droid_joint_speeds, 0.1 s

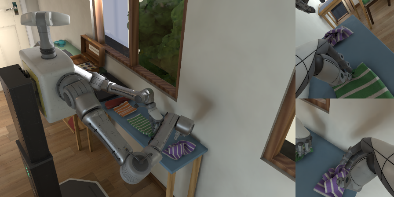R joints 5 62 -12 113 72 -55 16, 547 -397 152, -9 33 -94, 96 26 0, 32, tips 15 27 134, 26 75 135, 7 75 135, -11 43 71. L joints 48 5 -61 75 57 -57 -23, 566 -177 31, 0 1 -100, -5 100 1, 0, tips 17 -40 135, 26 -56 136, 7 -54 136, -11 -44 63. Torso joints 812. Base. Camera -283 -1148 1137, 52 65 -56, 79 -61 3

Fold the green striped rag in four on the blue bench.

[0.00, 0.00, 0.00, -0.01, 0.00, 0.00, 0.00, 0.69, 0.000, 0.000, 0.000, 0.000, 0.000, 0.000, 0.000, 0.000, 0.000, 0.000, 0.000, 0.000, 0.03, 0.06, 0.04, 0.16, 0.00, -0.10, 0.10, 1.00, 0.000, 0.000, 0.000, 0.000, 0.000, 0.000, 0.000, 0.000, 0.000, 0.000, -0.008, -0.019, 0.000, 0.000, 0.000, 0.00]
